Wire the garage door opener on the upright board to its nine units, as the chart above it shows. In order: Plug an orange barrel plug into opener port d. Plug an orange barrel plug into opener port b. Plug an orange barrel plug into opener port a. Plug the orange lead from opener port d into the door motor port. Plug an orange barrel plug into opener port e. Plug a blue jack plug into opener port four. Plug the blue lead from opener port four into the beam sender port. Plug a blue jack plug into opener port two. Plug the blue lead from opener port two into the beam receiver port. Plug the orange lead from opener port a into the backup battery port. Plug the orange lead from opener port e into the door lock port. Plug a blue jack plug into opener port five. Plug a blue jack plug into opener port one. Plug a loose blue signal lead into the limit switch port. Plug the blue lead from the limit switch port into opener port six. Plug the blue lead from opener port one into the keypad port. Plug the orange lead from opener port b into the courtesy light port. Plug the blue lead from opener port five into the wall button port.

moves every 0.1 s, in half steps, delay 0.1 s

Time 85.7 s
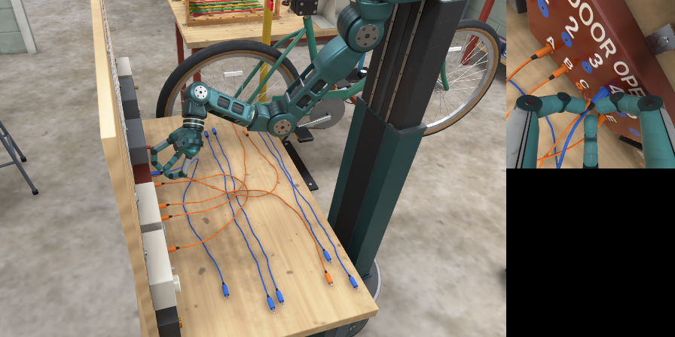C541 R443702476440574469438482576016t500484636i514508636m486508637e527680515

R522490490496502495500
R531490481494504492500
R538494464491506486500
R544498448488508479500
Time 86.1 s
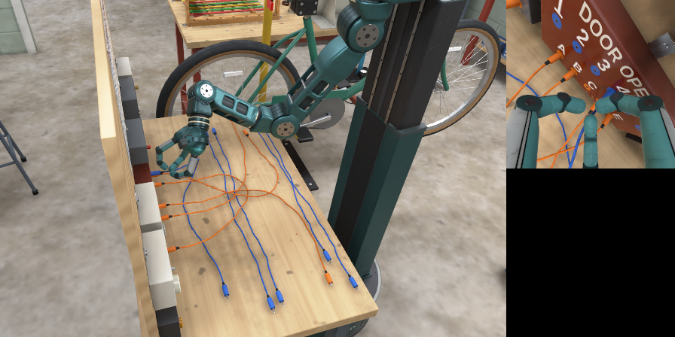C541 R448700473443575467439488578016t500484636i514508636m486508637e530681515

R547504435485508474500
R548510428484508472500
R548512424483508470500
R548512424485508469500
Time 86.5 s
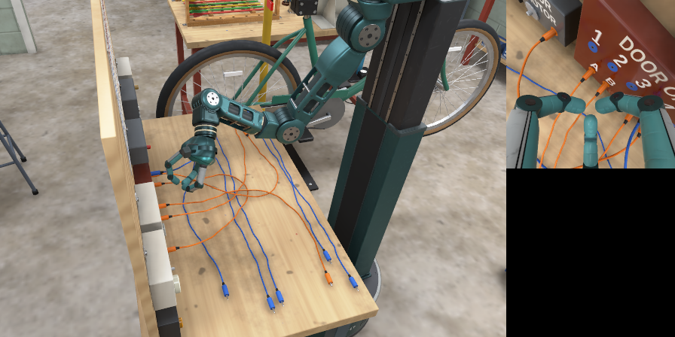C541 R459702458456582462444508582016t500484636i514508636m486508637e533682511

R548514426485506469500
R547516426486506467500
R547518426488506466500
R547518426489504468500
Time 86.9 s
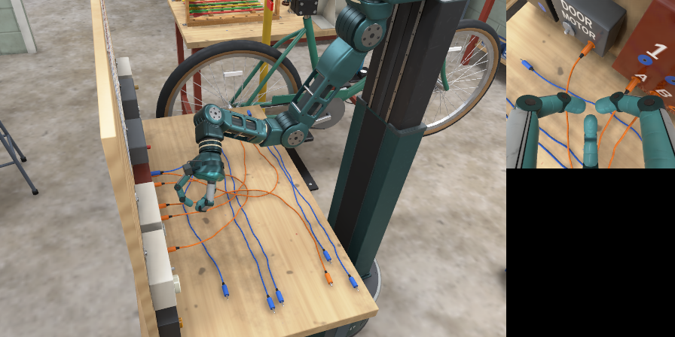C541 R471705442475586456453529583016t500484636i514508636m486508637e534683506

R550520429489504468500
R550524429491504467500
R548530430491504467500
R545534432492504466500
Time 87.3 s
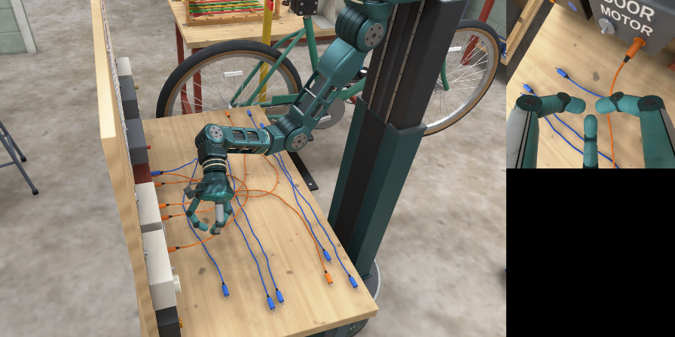C541 R482710426496587450465545582016t500484636i514508636m486508637e535682500

R537542438495504471500
R528548447496504478500
R516544464498504486500
R504534480499502494500
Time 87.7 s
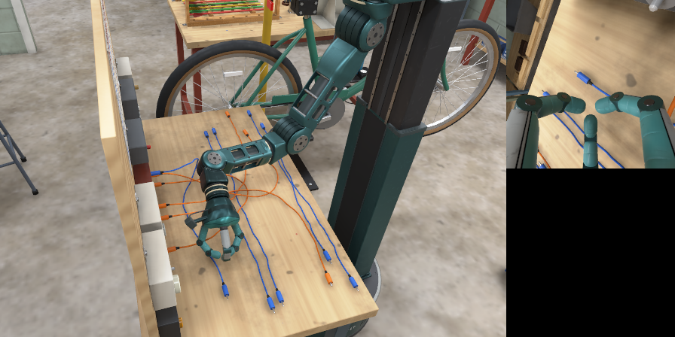C541 R491720413513584448478554581016t500484636i514508636m486508637e535679495

R499520494
hold
hold
R501510479500496500500
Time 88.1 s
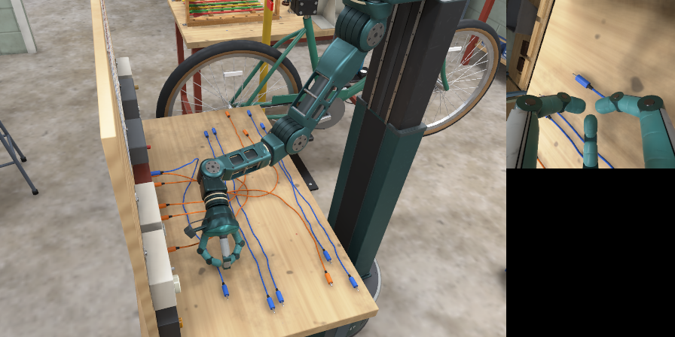C541 R490723411513584447479554581016t500484636i514508636m486508637e533678493

R500522458500494500500
R500526458500494500500
R499528470500494500500
R500524482
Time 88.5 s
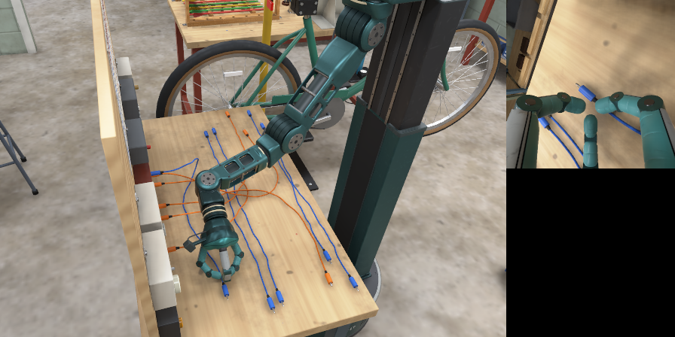C541 R491728404516584448476554581016t500484636i514508636m486508637e529673487

R499520494t500503500i498499500m503498500
R500512500t500505500i496498500m505497500
R500506500t500505500i496498500
R499504498t500505500i496497500m505497500
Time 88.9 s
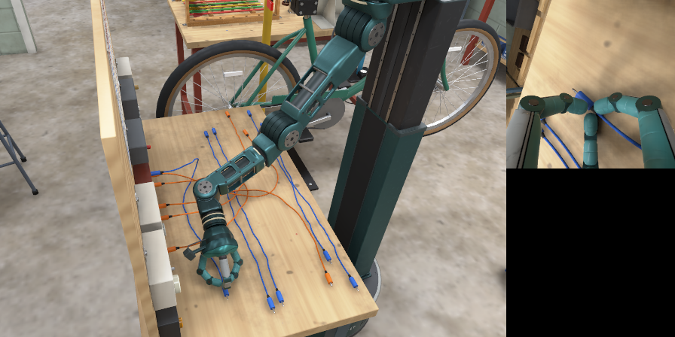C541 R491732402516584448475554580009t500487636i512507637m489507637e525668484

Rt500499500i499500500m505497500
R501506502t500501499i497498497m503498497
Rt500502498i495497495m505497494
Ri495497496m504498495
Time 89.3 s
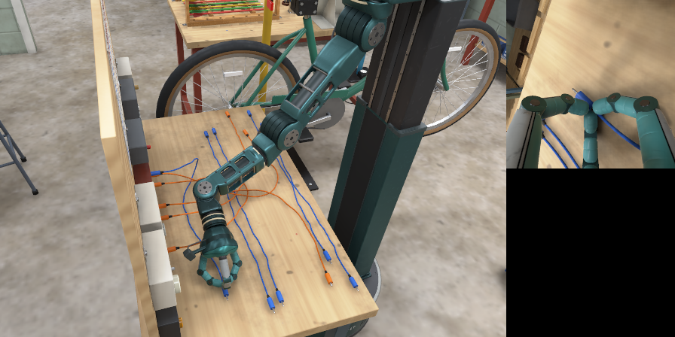C541 R491732402516584448475555580007t500488636i511506637m491505638e525667483

Rt500503499m505497496
R501498502i494496495m506497495
R500490504
R498482505t500502500i492495494m507496494
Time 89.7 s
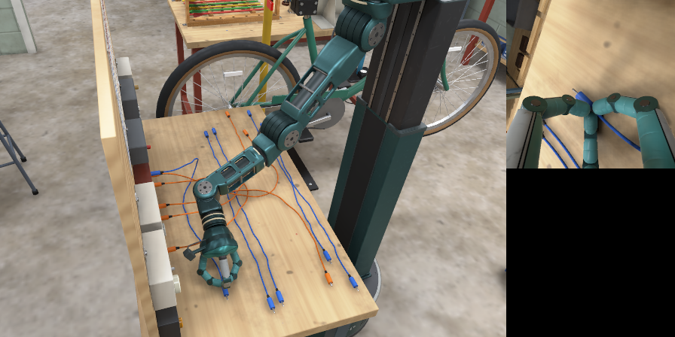C541 R491732402516584448475554580005t500490634i511506637m491505637e525667483

R497474508t500503499m508495493
R497468512t500504498i491495494
R497462512t500505497i491495493m509495493
R497466512t500505497i490494493m510494493
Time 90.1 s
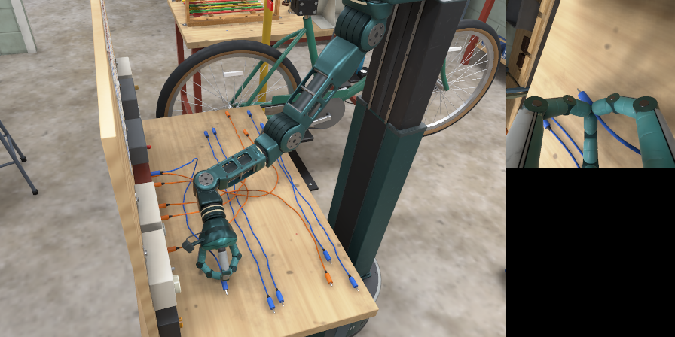C541 R490726405516584448476554580002t500492634i509505636m491505636e528671486

R498474510t500504498i490494492m511494492
Ri489494491
R500496500t500504498i488493491m512493491
Rt500505497i487493490m513492490
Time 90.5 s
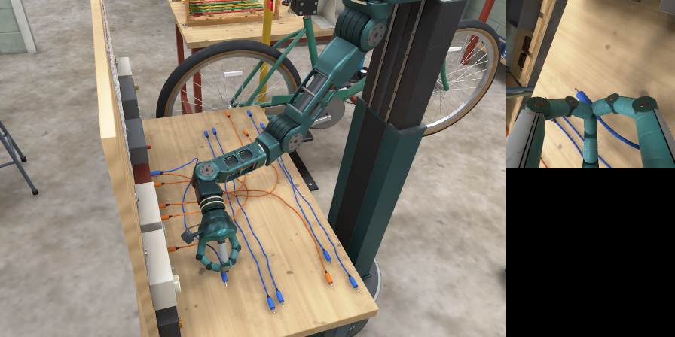C541 R490721406516584448476554580001t500494633i509505636m491505637e529673488

Ri487492489m514492489
R500500500498502501500t500505497i486492489
R500494500494508505500
R500488500490514507500
R502488499486522507500
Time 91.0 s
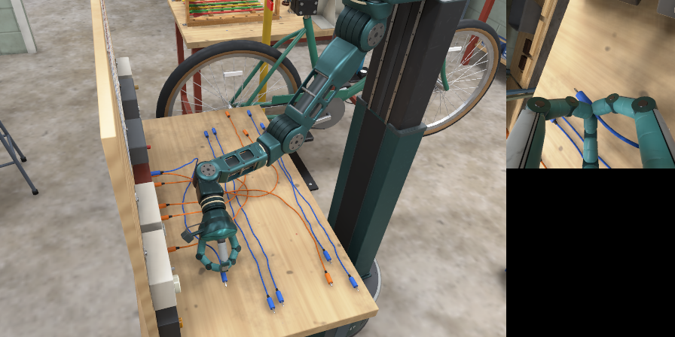C541 R489721406513583446477556580001t500494634i509505637m491505637e531675490

R502488495484530503500
R501490493485534501500
R498492492483534497500
R497494493484532494500
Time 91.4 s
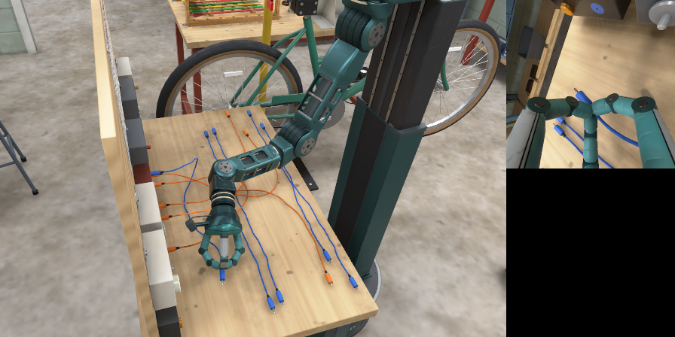C541 R489718405499577436492564577001t500494634i509505637m491505637e541683495

R497494490485532492500
R497496488484534490500
R497496488483534488500
R497496488485532487500
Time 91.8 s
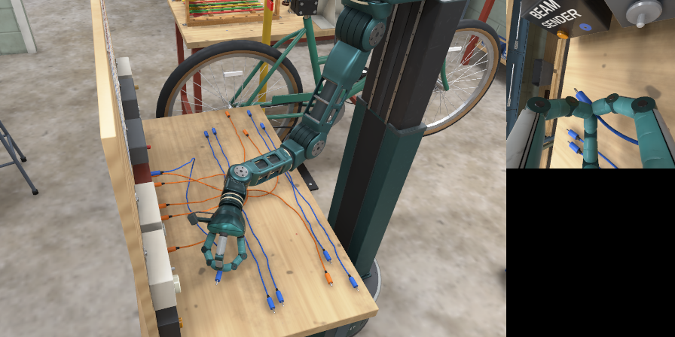C541 R488716402487569429514572568001t500494634i509505637m491505637e548687498

R496496487485530487500
R493498486485532487500
R493500486487532486500
R493500486487532486500
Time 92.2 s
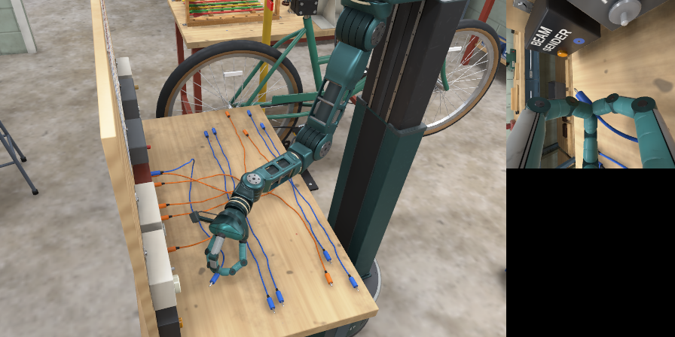C541 R486715399476563426537576553001t500494634i509505637m491505637e553688499

R493498486486532485500
R490498485486532485500
R490500483487532486500
R490502483489532486500
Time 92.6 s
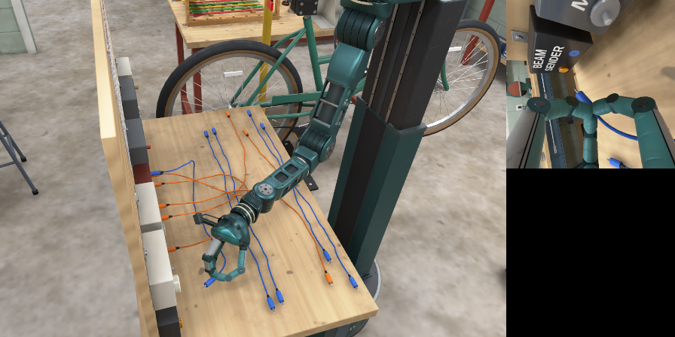C541 R484715396465559427556575534001t500494634i509505637m491505637e555688496

R488502484489532486500
R486502485489534487500
R486504485491534486500
R483504484494534487500
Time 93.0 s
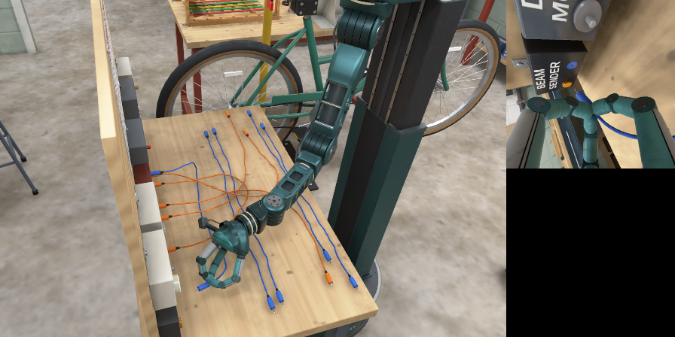C541 R481715393454557432570570511001t500494634i509505637m491505637e555686489

R480504485497534488500
R479504488499528489500
R481506489501520493500
R488504494500510496500
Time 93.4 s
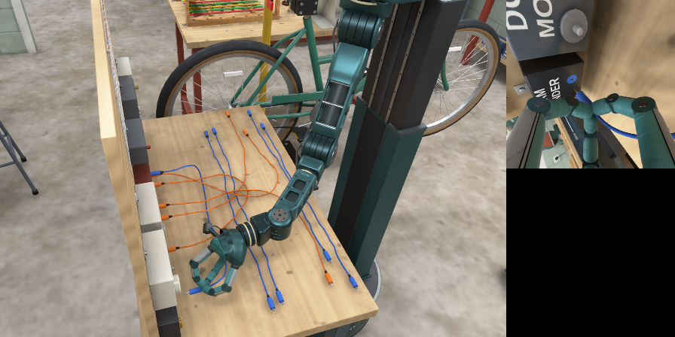C541 R477717390444559442577564491001t500494634i509505637m491505637e553680479

hold
hold
hold
R492500497501500497500
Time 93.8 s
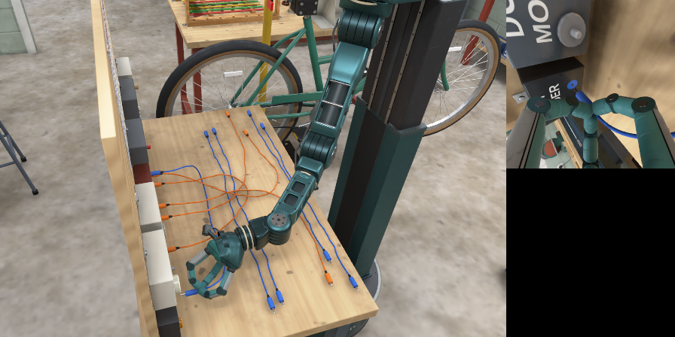C541 R476717389443560444577562488001t500494634i509505637m491505637e552677476

R484502494502500495500
R485502492
R491504491
R496504491
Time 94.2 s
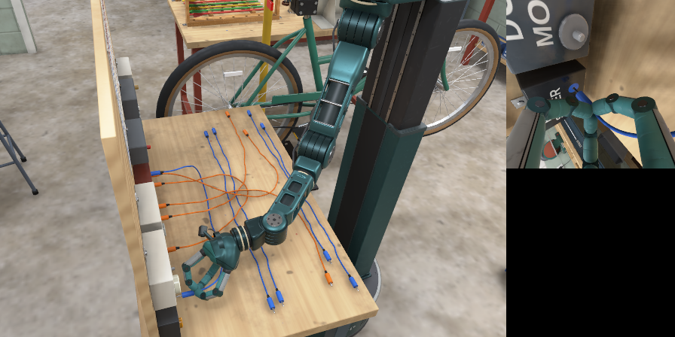C541 R473718388444562445579560488001t500494634i509505637m491505637e550675474

R497502490
R494500492
R488498494
R483500497
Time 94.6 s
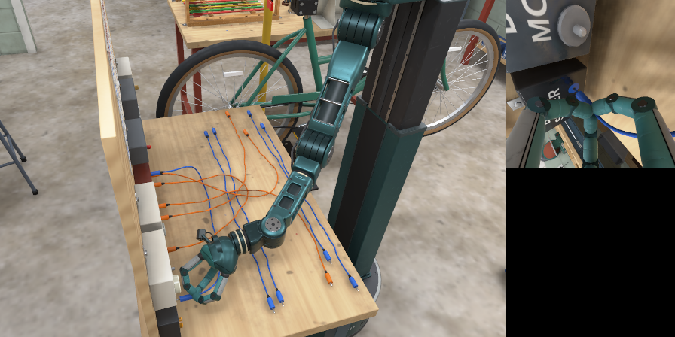C541 R472718386444562445579561488001t500494634i509505637m491505637e548673471

R477498498
R473498495
R471496494
R473496495
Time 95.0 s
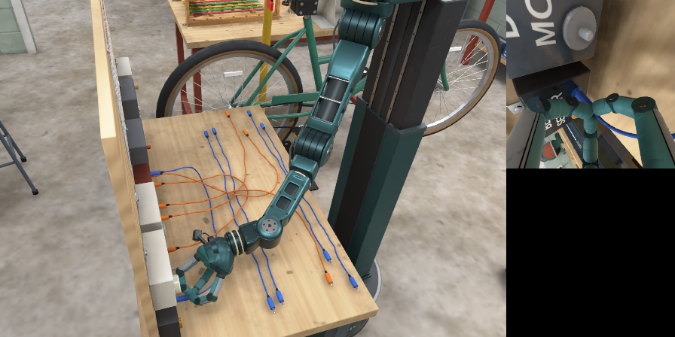C541 R470718385444562445579560489001t500494633i509505637m491505637e546670469

R474498497
R488500499
R497498504
R504500503
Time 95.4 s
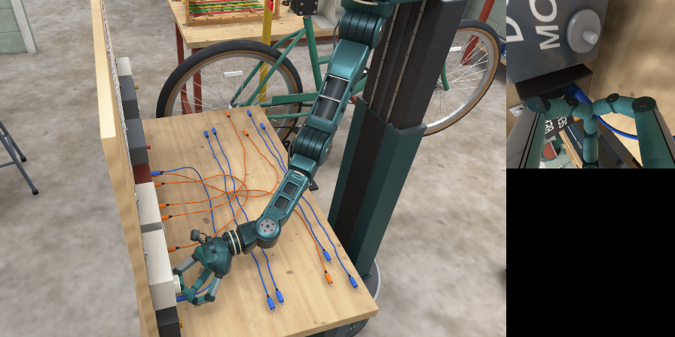C541 R469718385444562445579561488001t500494633i509505637m491505637e545669468

R509500505
R509500505
hold
R507500501t500506496i486492488m515492488
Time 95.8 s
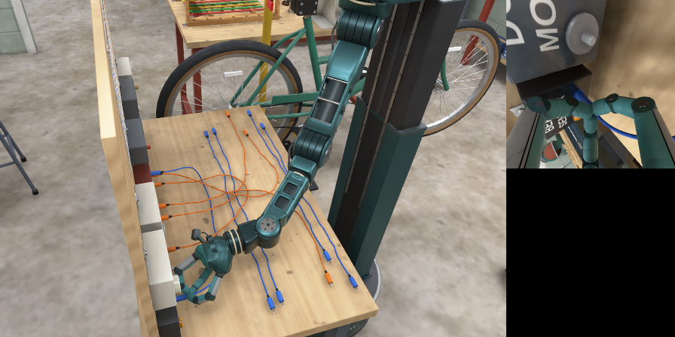C541 R469718386444562445579560488001t500494634i509505637m491505637e546671470

hold
hold
Rt500502498i490494491m510494491
Rt500495501i499499496m501499496
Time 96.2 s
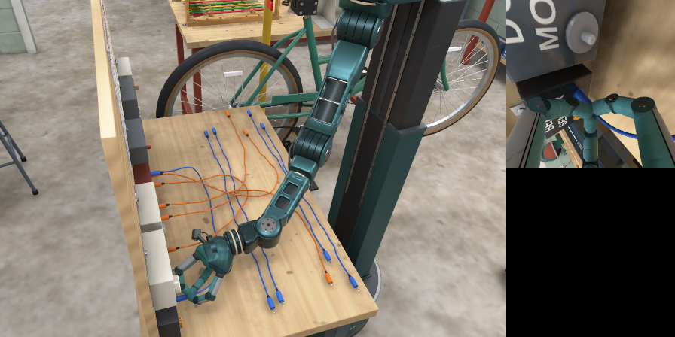C541 R470718386444562445579561488001t500494634i509505637m492505638e546671470

R505500502t500490502i505503498m495503498
Ri506503499m494503499
Ri506503501m494503501
Ri502501501m497502501
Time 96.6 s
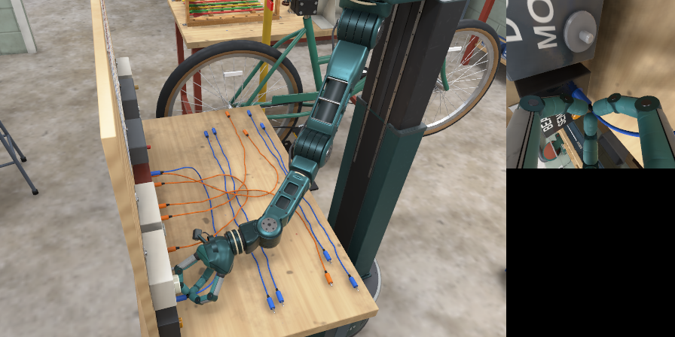C541 R470718386444562445579560488011t500486636i512507635m488507636e547672470

Rm499500500
hold
hold
R501498502
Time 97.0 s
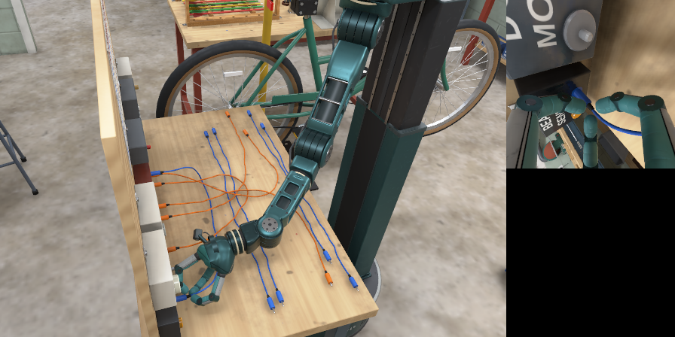C541 R471718386444562445579561488016t500484636i514508636m485508636e547672470

R506494504
R514492506
R526490512
R535488517499496503500
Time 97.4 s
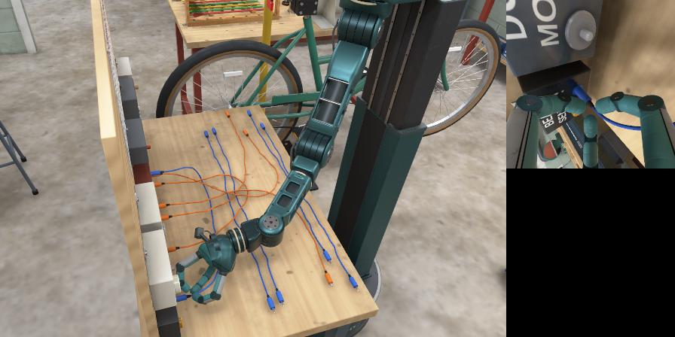C541 R472717387444562445579560488016t500484636i514508636m486508636e548674472

R543490526495484507500
R551490533491474513500
R554490538492468515500
R558492541496466515500
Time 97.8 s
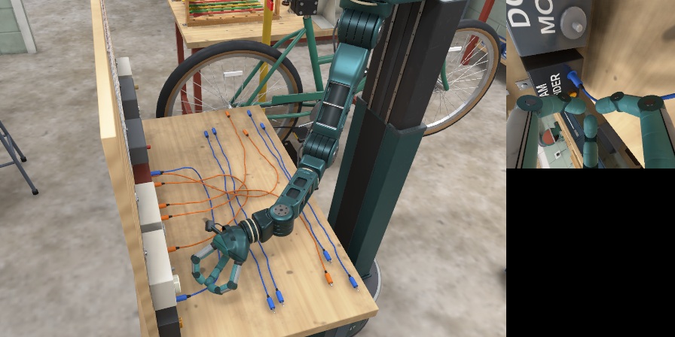C541 R481715392447557437576564494016t500484636i514508636m486508636e556684485

R561494544501466515500
R563496543502466514500
R563496543502466514500
R566496544504468513500
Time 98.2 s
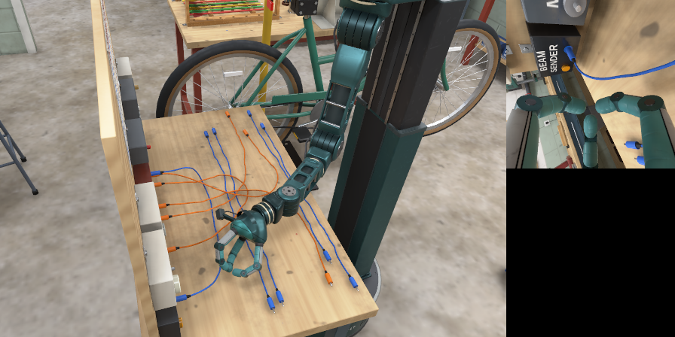C541 R495713401459552425568572513016t500484636i514508636m486508636e564692503

R565498547506468513500
R564498545509466514500
R564498545509468514500
R566498544511468513500
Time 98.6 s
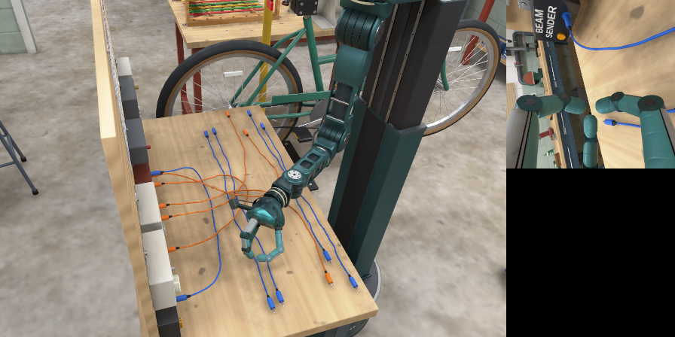C541 R509713411473552419554578532016t500484636i514508636m486508636e572694517

R566502544512468512500
R563504543512468512500
R562504541512468512500
R561504539514468511500
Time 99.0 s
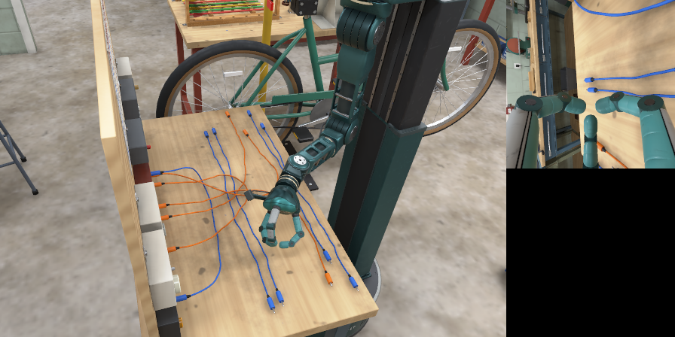C541 R524713421487557419536579550016t500484636i514508636m486508636e580694527

R558506537514468511500
R555506536514468511500
R554508534516470510500
R551510531516470510500
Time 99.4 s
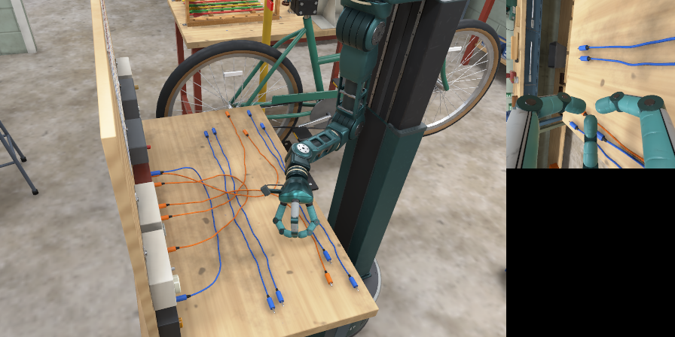C541 R538714430500565424515575564016t500484636i514508636m486508636e586693533

R547510528515468508500
R543512526515468508500
R541514520515468508500
R536514518515468508500
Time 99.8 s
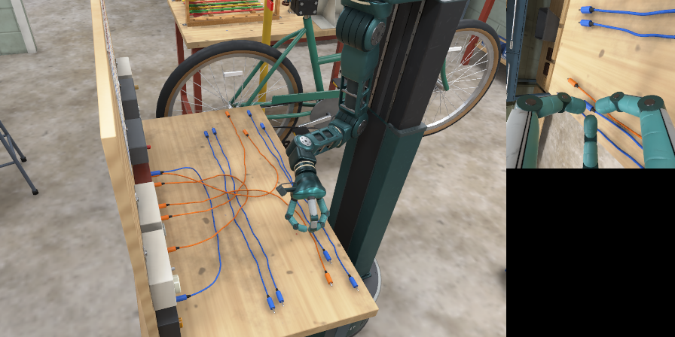C541 R549717437511574434494567574016t500484636i514508636m486508636e588692534

R529514515515468508500
R525516510512468507500
R519518502511474504500
R513518498508480503500
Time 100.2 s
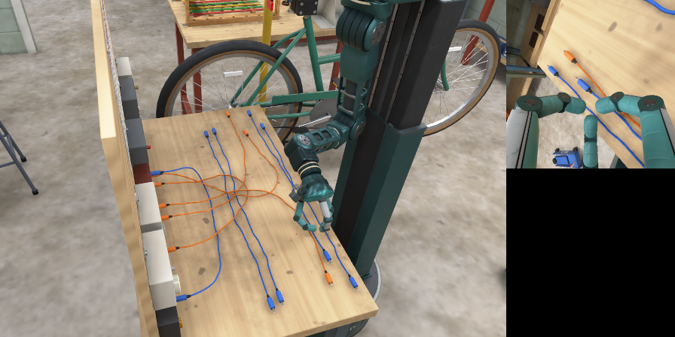C541 R556721440520581446471558576016t500484636i514508636m486508636e585693531

R508512498505490502500
hold
hold
hold
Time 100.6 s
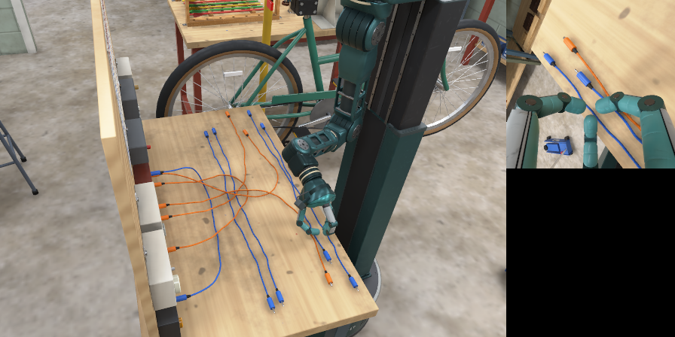C541 R558723440524584451463554576016t500484636i514508636m486508636e583694529

R502510477500508500500
R506522457500516500500
R509528458500518500500
R507528468500518500500
